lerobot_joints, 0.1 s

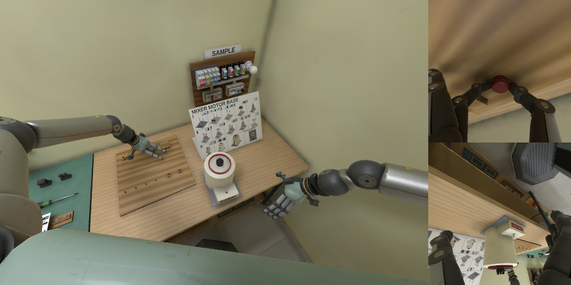R joints 91 73 -123 129 -37 -7 -27, 386 -212 949, 14 45 -88, -95 31 1, 126, tips 0 -91 135, 23 90 136, 0 90 136, -23 90 137. L joints 81 55 -121 72 -35 5 7, 604 450 849, 28 -10 -96, 26 97 -2, 29, tips 0 25 145, 23 -100 132, 0 -22 147, -23 -99 132. Torso joints 849. Base. Head 7 51. Camera 130 9 1570, 62 7 -78, 11 -99 0
{"right_j1.pos": 90.7, "right_j2.pos": 73.1, "right_j3.pos": -122.8, "right_j4.pos": 128.6, "right_j5.pos": -37.4, "right_j6.pos": -7.3, "right_j7.pos": -26.9, "right_grip.pos": 100, "right_thumb_x.pos": 0.0, "right_thumb_y.pos": -91.1, "right_thumb_z.pos": 134.8, "right_index_x.pos": 23.0, "right_index_y.pos": 90.0, "right_index_z.pos": 136.4, "right_middle_x.pos": 0.0, "right_middle_y.pos": 89.8, "right_middle_z.pos": 136.1, "right_ring_x.pos": -23.0, "right_ring_y.pos": 89.7, "right_ring_z.pos": 136.7, "left_j1.pos": 81.2, "left_j2.pos": 55.1, "left_j3.pos": -120.5, "left_j4.pos": 72.2, "left_j5.pos": -34.9, "left_j6.pos": 5.1, "left_j7.pos": 7.3, "left_grip.pos": 23, "left_thumb_x.pos": 0.0, "left_thumb_y.pos": 24.6, "left_thumb_z.pos": 144.6, "left_index_x.pos": 23.0, "left_index_y.pos": -99.8, "left_index_z.pos": 131.7, "left_middle_x.pos": 0.0, "left_middle_y.pos": -21.6, "left_middle_z.pos": 146.6, "left_ring_x.pos": -23.0, "left_ring_y.pos": -98.9, "left_ring_z.pos": 132.5, "t1.pos": 849.0, "forward.pos": 0.0, "left.pos": 0.0, "turn_left.pos": 0.0, "pan.pos": 6.6, "tilt.pos": 51.0}

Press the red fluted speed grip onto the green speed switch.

{"right_j1.pos": 90.7, "right_j2.pos": 73.1, "right_j3.pos": -122.8, "right_j4.pos": 128.6, "right_j5.pos": -37.4, "right_j6.pos": -7.3, "right_j7.pos": -26.9, "right_grip.pos": 100, "right_thumb_x.pos": 0.0, "right_thumb_y.pos": -91.0, "right_thumb_z.pos": 134.9, "right_index_x.pos": 23.0, "right_index_y.pos": 90.0, "right_index_z.pos": 136.3, "right_middle_x.pos": 0.0, "right_middle_y.pos": 89.7, "right_middle_z.pos": 135.8, "right_ring_x.pos": -23.0, "right_ring_y.pos": 90.4, "right_ring_z.pos": 136.2, "left_j1.pos": 81.6, "left_j2.pos": 55.4, "left_j3.pos": -120.4, "left_j4.pos": 72.6, "left_j5.pos": -35.3, "left_j6.pos": 5.1, "left_j7.pos": 7.3, "left_grip.pos": 10, "left_thumb_x.pos": 0.0, "left_thumb_y.pos": 14.6, "left_thumb_z.pos": 141.1, "left_index_x.pos": 23.0, "left_index_y.pos": -101.8, "left_index_z.pos": 129.8, "left_middle_x.pos": 0.0, "left_middle_y.pos": -6.1, "left_middle_z.pos": 140.1, "left_ring_x.pos": -23.0, "left_ring_y.pos": -101.2, "left_ring_z.pos": 130.2, "t1.pos": 849.0, "forward.pos": 0.0, "left.pos": 0.0, "turn_left.pos": 0.0, "pan.pos": 6.6, "tilt.pos": 51.0}
